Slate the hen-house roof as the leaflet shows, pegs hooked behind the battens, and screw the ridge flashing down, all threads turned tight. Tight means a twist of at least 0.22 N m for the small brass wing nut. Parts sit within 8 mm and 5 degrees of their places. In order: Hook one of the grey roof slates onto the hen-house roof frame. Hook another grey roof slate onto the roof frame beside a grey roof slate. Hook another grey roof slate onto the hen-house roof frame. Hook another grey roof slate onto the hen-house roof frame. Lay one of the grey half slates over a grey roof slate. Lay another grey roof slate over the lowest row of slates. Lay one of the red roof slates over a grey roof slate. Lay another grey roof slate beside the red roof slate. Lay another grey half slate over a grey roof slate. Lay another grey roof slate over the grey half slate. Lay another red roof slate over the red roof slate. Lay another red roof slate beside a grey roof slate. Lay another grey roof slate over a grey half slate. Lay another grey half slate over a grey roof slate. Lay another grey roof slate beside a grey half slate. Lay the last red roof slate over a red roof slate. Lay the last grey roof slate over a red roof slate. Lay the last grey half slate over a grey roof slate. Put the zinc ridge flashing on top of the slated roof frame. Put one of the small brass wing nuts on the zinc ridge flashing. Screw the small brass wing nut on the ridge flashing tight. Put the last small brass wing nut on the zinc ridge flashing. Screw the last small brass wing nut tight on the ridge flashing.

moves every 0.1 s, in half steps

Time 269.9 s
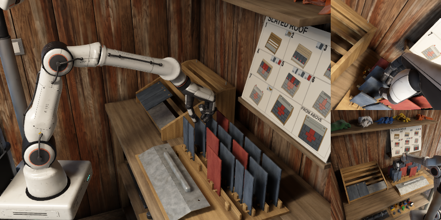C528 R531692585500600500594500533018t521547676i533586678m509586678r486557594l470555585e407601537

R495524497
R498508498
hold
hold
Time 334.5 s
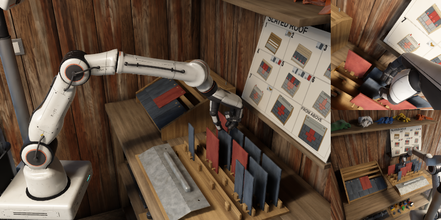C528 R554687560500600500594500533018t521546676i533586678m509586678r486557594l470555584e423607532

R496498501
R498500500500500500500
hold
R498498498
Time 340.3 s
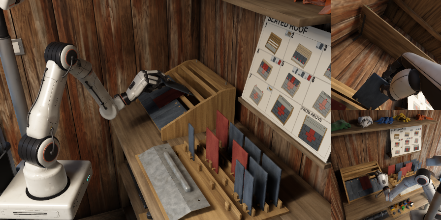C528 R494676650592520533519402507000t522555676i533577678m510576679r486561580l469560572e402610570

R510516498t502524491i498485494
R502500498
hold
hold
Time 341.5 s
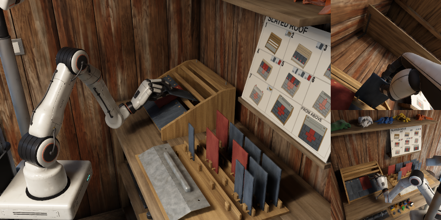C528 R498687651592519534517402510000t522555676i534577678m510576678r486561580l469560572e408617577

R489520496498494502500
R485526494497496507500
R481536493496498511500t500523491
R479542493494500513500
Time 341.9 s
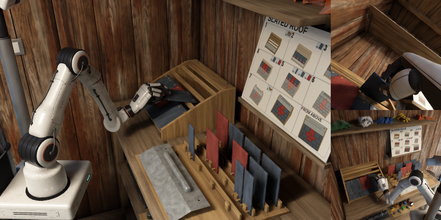C528 R495693651590524537521403512000t523554676i534578678m510574677r486561580l469560572e408618577

R483540493494502511500
R487536494494502511500
R493520497495502509500t501527490i497490496m498488493
hold
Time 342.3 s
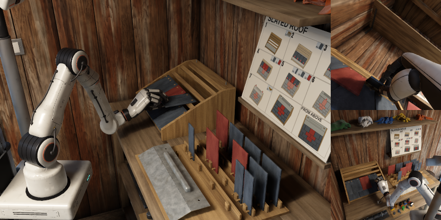C528 R492701650588532534528405515001t522551677i534574677m509573677r486561580l469560572e407618579

hold
R500508500497504509500t501522493i498493497m499491495
R502518502494508515500t501507498i500498499m500497499
R504524501494506515500t501500500i500501500m501500500
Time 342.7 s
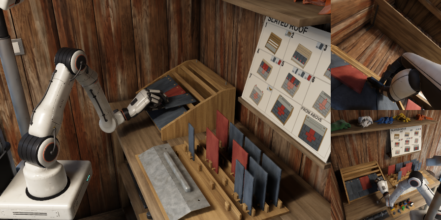C528 R492703650588536531533407516004t521549678i533574677m509575676r486561580l469560572e406618579

R502528500498504511500t501501499m500501500
R493526495t500503499i500502500m500501500
R483520493t500503499i500503500m500501500
R476520490t500498499i500506500m500505500r500499502l500499502
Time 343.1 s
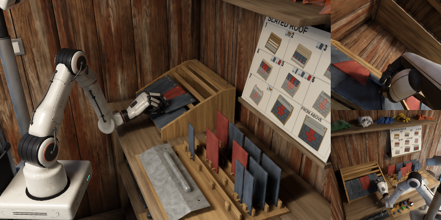C528 R491708650587539529536408516010t522548677i533579677m510580677r486561580l469560572e405620581

R469518487t500496499i500508500m499507500r500498506
R459506484i500507500m499506499r500498505l501497507
R456490481499500504500t499493500m499504500r500498509l502496506
R474480478496496513500t499497501i500500501m500501501l501498507
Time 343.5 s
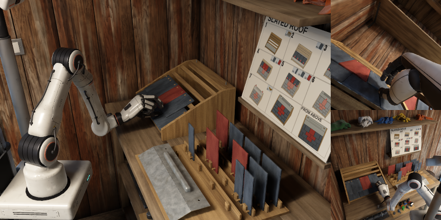C528 R483710647586541529538409517021t521544676i533587678m509587677r486558587l469556578e401618581

R500476474493494521500t500502500r500499507l501499505
R526472461494494525500m500499500r500500503l500501504
R540468449494494527500t500503500r500500502l501500503
R547468438494496527500m500499500
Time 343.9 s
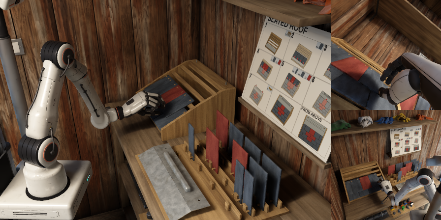C528 R487705639577557530552418522019t521546676i533586678m509587678r486557593l470556584e398606563

R546466434494496525500
R542466434494496525500
R540464435496498523500
R538462431496498523500
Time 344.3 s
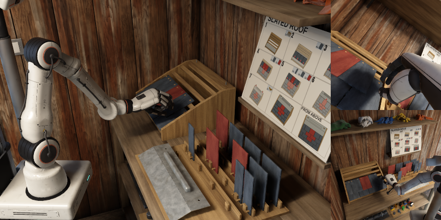C528 R496700625563572530566430527018t521547677i533586678m509586678r486557594l470555585e392598543

R536462431495498521500
R533460430495500519500
R533460428493500519500
R531456426491500522500
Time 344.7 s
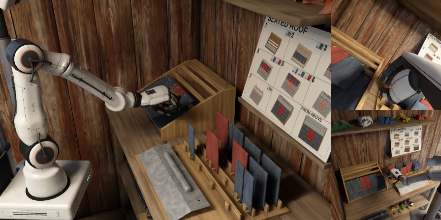C528 R503692610550582527576443531018t521547677i533586678m509586678r486557594l470555585e382595530

R526458425491502522500
R524458423491502522500
R524462423489504522500
R530468422485504523500
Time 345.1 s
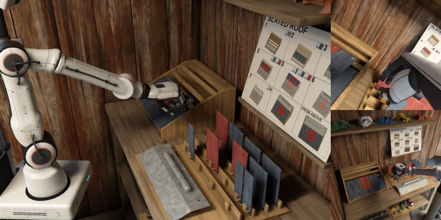C528 R508684594536591521585459533018t521547677i533586678m509586678r486557594l470555585e374595525

R536474421484504525500
R546486424484506527500
R550498435482506529500
R549506452483506531500
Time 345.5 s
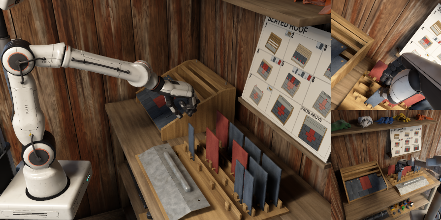C528 R516681578516598509592482534018t521547677i533586678m509586678r486557594l470555585e382595528

R539512467484504529500
R522522484489502520500
R506528497493502509500
R498518500496502503500
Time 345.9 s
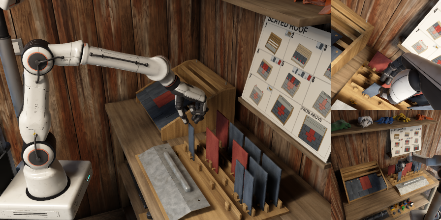C528 R521686573500600501595500532018t521547677i533586678m509586678r486557594l470555585e394597531

hold
hold
R498518500
R498538500
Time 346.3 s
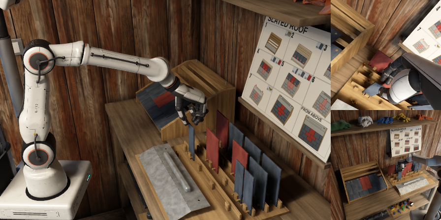C528 R521688573500600500595500532018t521547677i533586678m509586678r486557594l470555585e395597531

R500546498
R500536498
R498520498
R498504498
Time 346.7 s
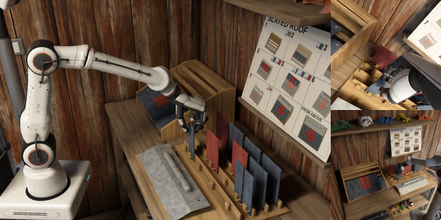C528 R521696573500600500595500532018t521547677i533586678m509586678r486557594l470555585e397597532

hold
hold
Rt500502500i500496500m500497500
Rt500505500i500494500m500495500
Ri500494500m500495500
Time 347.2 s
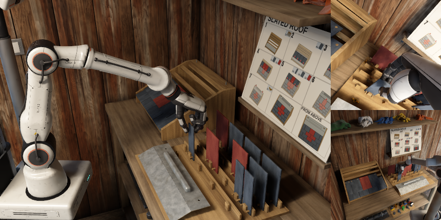C528 R521696573500600500595500532013t521549677i534583679m509583678r486557594l470555585e397597532

Rt500505500i500493500m500495500
Rt500504500i500493500m500495500
Rt500504500i500494499m500494500
Rt500501500i500497499m500498500
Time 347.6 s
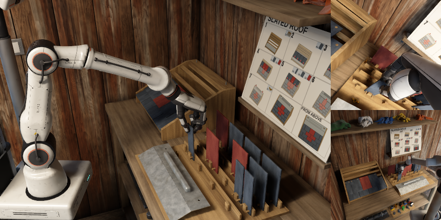C528 R521696573500600500595500532003t521552677i534576679m509577679r486557594l470555585e397597532

R498500498t501511496i499494497m500496497r500500498l500500499
Rt502522492i497489496m499492495r500500496l500500496
Rt503529488i496485494m499489493r500500496l501500496
R498492498t503527489r500500496l501501496
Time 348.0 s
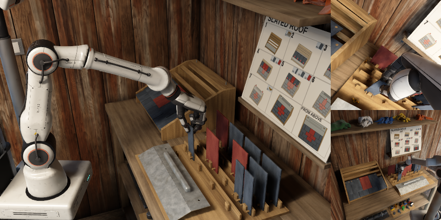C528 R521696573500600500595500532000t521554676i534576679m508577677r486557590l470555581e397597532

R498466498m499488494r500500496l501501496
R498436498t503526490i496485494r500500496
R495424497503500493500r500501496l500501497
R490430500506500487500r499501496l500501497
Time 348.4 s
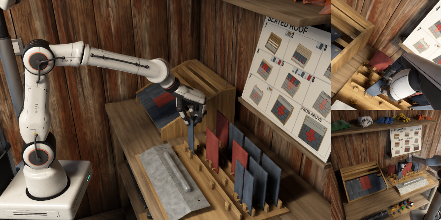C528 R521685573502600501595498532000t521555676i534576679m508577677r486557585l470557577e393596531

R477450510511498478500
R467470522516498471500m500488494r499501496l500501497
R461480533517500469500
R460480541517500467500
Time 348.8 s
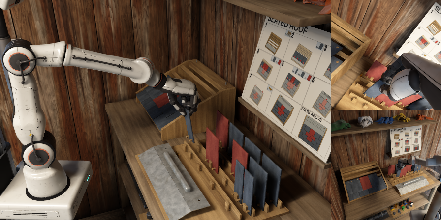C528 R516677578522597511592475531000t521555676i533575678m509577678r486558581l469558573e378595527

R465478544517498469500r500502499l500501499
R471476547517498469500
R476474550517498469500
R474474555517498469500r500502499
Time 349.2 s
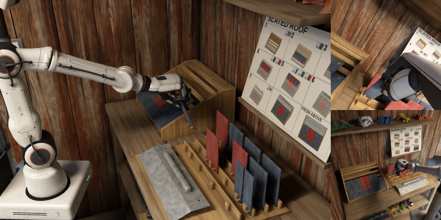C528 R511672589545586523582450528000t521555676i533575678m509577678r486560580l469559572e369596523

R473472559515498469500
R471474559515498469500
R473478559515500469500
R475484557515500469500
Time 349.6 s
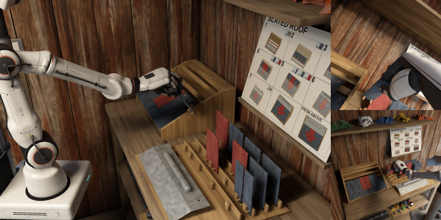C528 R506666603564570531567429521000t521555676i533575679m509577678r486561579l469559572e369596521

R478494554512500472500
R480506554510500474500
R484516551508500474500
R486526549506500475500
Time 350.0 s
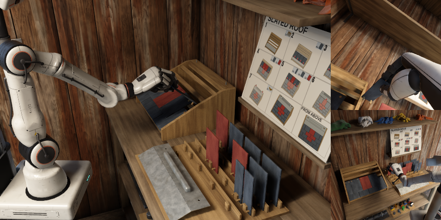C528 R502666615577553535551416515000t521555676i533576679m509577678r486561579l469559572e379595528

R486530549506502477500
R483532547506502475500
R483532543504502475500
R484530539506504475500
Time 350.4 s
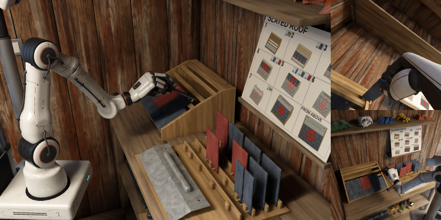C528 R499672625586537535535407511000t521555676i534576679m509577678r486561579l469559572e393598545

R489528530506504473500
R495530521506504475500
R508536513503504483500
R515542508503502491500
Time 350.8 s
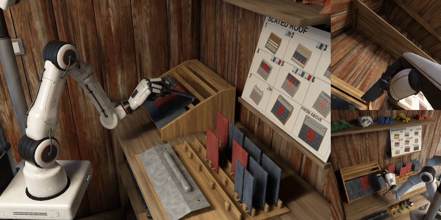C528 R498678630592521533520402507000t521555676i534576679m509577678r486561579l469559572e404607562

R512528500501500496500
R504508497
hold
hold
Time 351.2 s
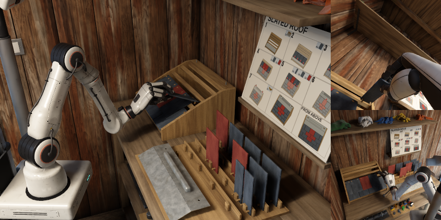C528 R500682631592519533518402507000t521555676i534576679m509577678r486561579l469559572e408610565

hold
hold
hold
R502496498
hold
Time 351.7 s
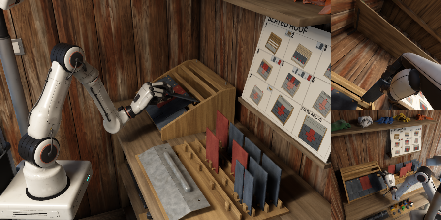C528 R500682631592520533518402507000t521555676i534576679m509577678r486561579l469559572e408610565

Rt505525490m498487493
hold
hold
R506510497504500499500
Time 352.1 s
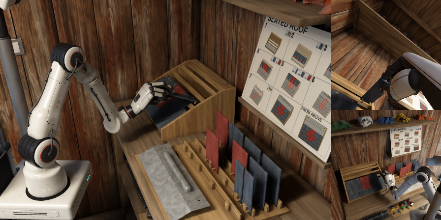C528 R500681631592520533518402507000t521555676i534576679m508577678r486561579l469559572e408610565

R512522498506500501500
R512526500
R504522501
R500518498
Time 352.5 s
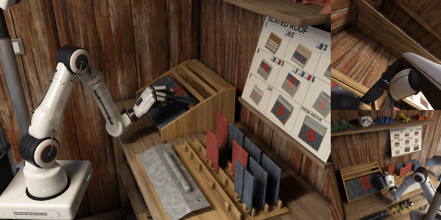C528 R502687631592519533519402504000t521555676i534576679m508577678r486561579l469559572e412613569

R500514498
R500514498
R498516498
R491520497498500502500
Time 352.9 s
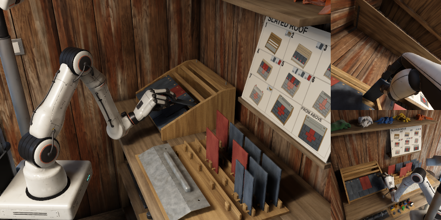C528 R502691631592519533519402504000t521555676i534576679m508577678r486561579l469559572e414616571

R487520494497500507500
R485522492498500511500
R487526494496500513500
R487528494494500515500
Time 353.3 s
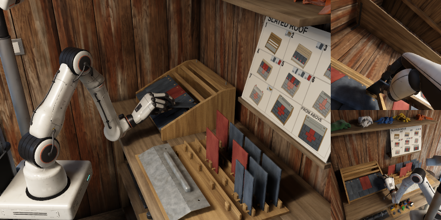C528 R500697630591526533526404507000t521554676i533575678m508576677r486561579l469559572e412616572

R489526494496500513500
R493516497
R495506497499500504500t504528490m500489495
hold
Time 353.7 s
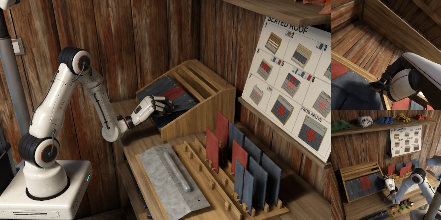C528 R499701630589532533531405508001t521553677i533575678m508576677r486561579l469559572e412615572

hold
R500510500495500509500t503522492i498490496m500493496
R504520501494500515500t501508498i499496499m500497499
R504526499496500515500t500500499i500501500m499500500
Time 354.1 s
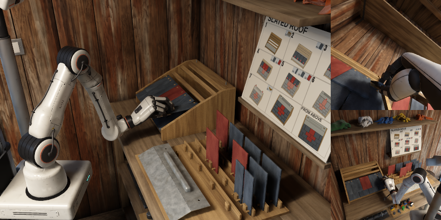C528 R499703630587536532535407510004t522550677i534575678m508576676r486561579l469559572e411615571

R502532498498500511500t500501499m500501500
R491528493t500503499i500502500m500501500
R480520491t500503499i500502500m500501500
R471518486t500499499i500506499m500503499r500499502l500499502
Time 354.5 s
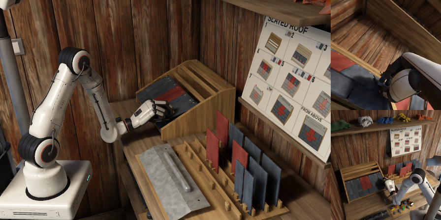C528 R497708629586540532538408511011t521549677i534580679m508582679r486561579l469559572e412616573

R467514485t500495499i500508498m500505498
R459500482498502502500i499508499m500505499r500497508l501497507
R459486482499502504500t500494500i500504500m501503501r500498505l501499504
R485478480496504515500t500499500i500500501r500498509l501498508
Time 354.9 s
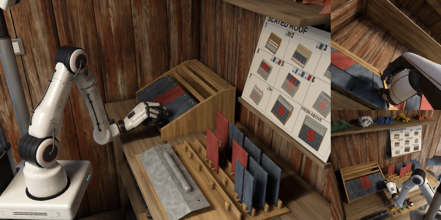C528 R489709626586542531540409511022t521544676i533588678m508587677r486558586l469557578e407614573

R520476474494506523500t500502500i500498500r500499507l501499506
R548468458492508526500r500499506l501499505
R562462443492510524500t500502501
R566456429492510524500
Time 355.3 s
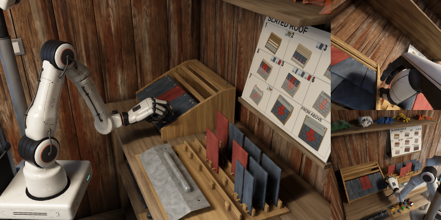C528 R498704617579557523556418513019t521546676i533586678m509586678r486557593l470555584e401603556

R562452421493508521500t500501500
R551450415495506521500
R542452410493506521500
R531454406493504519500
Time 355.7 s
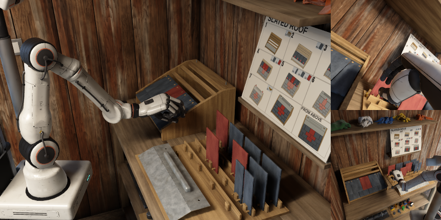C528 R509696599569571516570430513018t521547676i533586678m509586678r486557593l470555584e390596536

R523454405493504519500
R519458406493504519500
R521460405493502519500
R525464405493502521500
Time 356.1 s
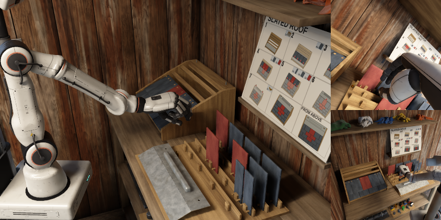C528 R513688579557582512580442516018t521547676i533586678m509586678r486557593l470555584e375595525

R529466404491502522500
R539466403491502522500
R549470403491504522500
R560474409491504522500
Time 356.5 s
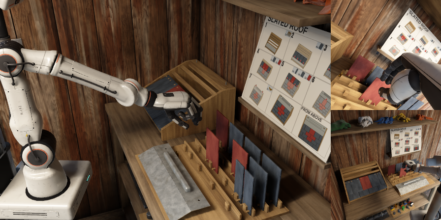C528 R521681558542591506589458517018t521547676i533586678m509586678r486557593l470555584e373595526

R567480414491502520500
R573484415491502520500
R575486425493502517500
R578488433492502515500
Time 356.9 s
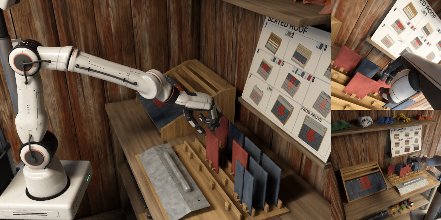C528 R536678541527596501595474519018t521547676i533586678m509586678r486557593l470555584e389596527

R577494437494500513500
R575496437494500513500
R571498438496500511500
R569500436495498509500
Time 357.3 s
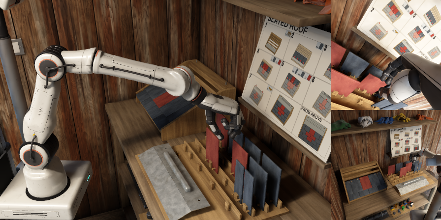C528 R553677526515599497597486520018t521547676i533586678m509586678r486557593l470555584e410601524

R564502435497498507500
R562500433499498504500
R556500434499496504500
R548504436501494504500
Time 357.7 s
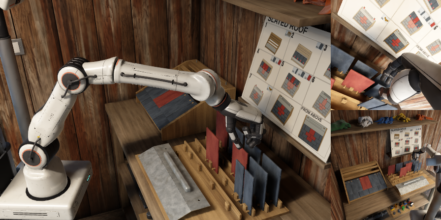C528 R566678511508600496597493523018t521547676i533586678m509586678r486557593l470555584e428611518

R543508438501492504500
R533514450503490506500
R523520466505490507500
R511532482503492508500
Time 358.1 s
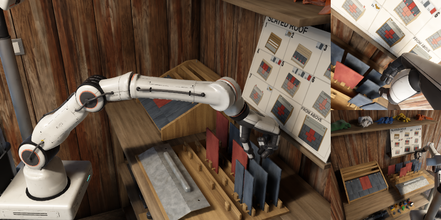C528 R573680501503600498596497529018t521547676i533586678m509586678r486557593l470555584e442624511

R501538496503496506500
R498524502
R498506500500500500500
hold
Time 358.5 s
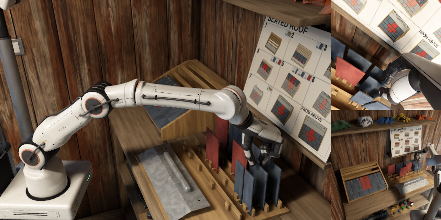C528 R574687500500600500595500532018t521547676i533586678m509586678r486557593l470555584e444628509

hold
hold
hold
R496498501
hold
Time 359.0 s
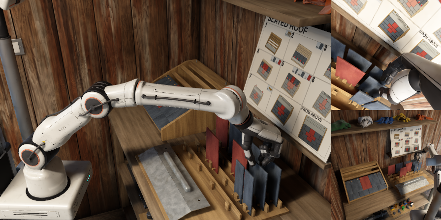C528 R574687500500600500595500532018t521547676i533586678m509586678r486557593l470555584e444627510

hold
hold
R500516502
R503534504
R503542506
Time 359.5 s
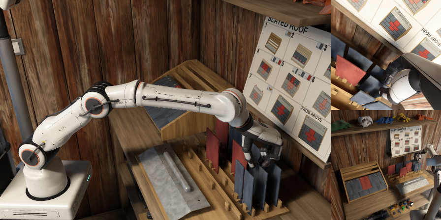C528 R575691500500600500595501532018t521547676i533586678m509586678r486557593l470555584e445628510

R501532504
R498516502
hold
hold
